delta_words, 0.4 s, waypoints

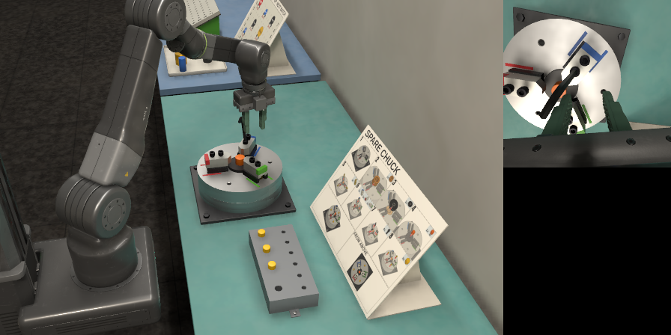R 5 847 1378, 0 100 1, 90 -1 44, 39. Base. Camera 1051, 0 59 81, 100 0 0

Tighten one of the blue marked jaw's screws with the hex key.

R left 23 down 1 away 38 cw 5 open 1 B500500500
